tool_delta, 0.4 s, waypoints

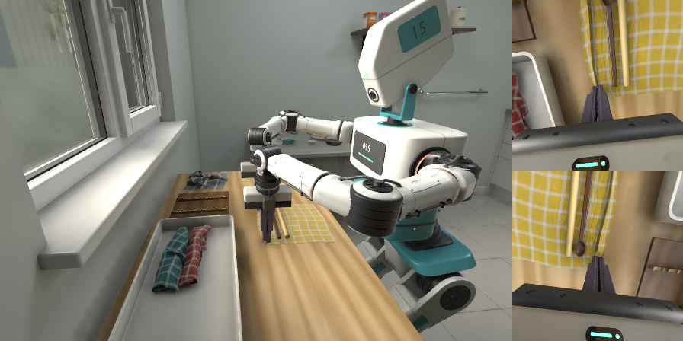R 6 470 900, 0 100 -9, -100 -1 -10, 2. L 23 470 701, -2 100 9, 100 1 10, 2. Base. Camera 485, -1 34 94, 100 1 0

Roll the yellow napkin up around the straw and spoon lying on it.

R499497502500499500502 L498503503500499500502 B500500500
